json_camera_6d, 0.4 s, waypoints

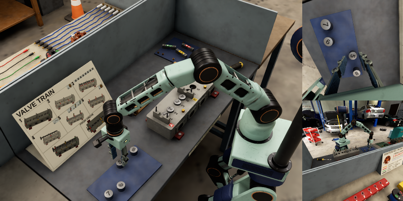R -132 238 1263, 1 70 71, -80 -43 43, 46. Base. Camera 1140, 0 -70 -72
{"arm": {"position": [-0.132, 0.238, 1.263], "rotation": [-0.606, 0.571, -0.554, -0.796, -0.430, 0.427], "gripper": 0.046}, "base": [0.000, 0.000, 0.000]}

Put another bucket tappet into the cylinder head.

{"arm": {"position": [-0.133, 0.251, 1.277], "rotation": [-0.606, 0.571, -0.553, -0.795, -0.429, 0.429], "gripper": 0.046}, "base": [0.000, 0.000, 0.000]}
